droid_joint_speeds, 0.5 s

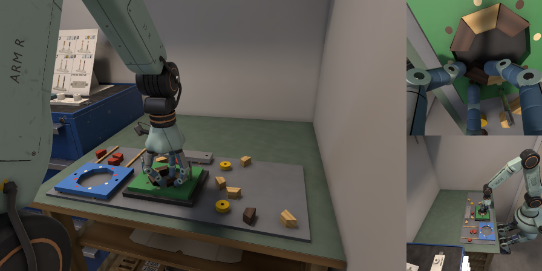R joints 1 9 122 0 38 48, 369 -6 55, 0 0 -100, 66 -75 0, 29, tips 0 -20 146, 20 12 147, -21 11 146. Torso joints 190. Base. Camera -138 -256 417, 87 27 -41, 28 -96 -4

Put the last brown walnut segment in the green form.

[0.46, -0.24, -0.08, 0.12, 0.34, -0.22, 0.79, 0.000, -0.002, 0.000, 0.000, 0.000, 0.000, 0.002, -0.001, 0.001, 0.000, 0.000, 0.000, 0.000]
